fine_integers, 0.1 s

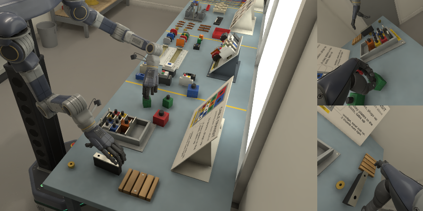R 480 -314 98, -1 -9 -100, 100 -10 0, 96, tips 15 -36 106, 21 130 107, 4 130 108, -12 131 105, -31 124 85. L 483 146 71, 0 0 -100, -21 98 0, 13, tips 15 -31 125, 24 -59 126, 7 -59 126, -10 -40 66, -22 -39 59. Base. Camera 877 -953 960, -22 74 -63, 95 32 5
47966,-31362,9774,22825,20738,-1043,9600,1495,-3613,10581,2086,12956,10698,399,13037,10844,-1239,13102,10490,-3070,12395,8480,48293,14638,7086,-3290,31242,-15,1281,1492,-3142,12482,2398,-5945,12587,678,-5902,12592,-1025,-4005,6604,-2171,-3901,5943,0,0,0

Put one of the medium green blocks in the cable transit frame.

47981,-31355,9764,22825,20738,-1052,9600,1501,-3559,10652,2080,12949,10705,398,13022,10813,-1232,13119,10479,-3083,12449,8409,48247,14701,7106,-3297,31246,-3,0,1594,-4096,12187,2304,-5650,12447,577,-5820,12424,-1025,-4005,6304,-2072,-3901,5743,0,-11,-1
